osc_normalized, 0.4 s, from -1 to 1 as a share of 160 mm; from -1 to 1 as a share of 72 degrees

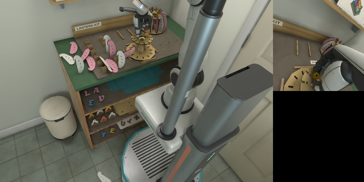R 595 -65 1011, -2 0 -100, 82 -58 -1, 25, tips 21 43 177, 34 90 178, 9 90 178, -14 57 94, -30 55 84. Base. Camera -336 526 1699, 55 -37 -75, -49 -87 7

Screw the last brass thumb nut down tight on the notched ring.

[-0.003, -0.002, -0.015, -0.003, -0.005, 0.162, 0.81, -0.001, 0.036, 0.005, -0.005, -0.041, 0.000, 0.000, -0.037, 0.000, 0.000, 0.000, 0.000, 0.000, 0.000, 0.000, 0.000, 0.000, 0.000]
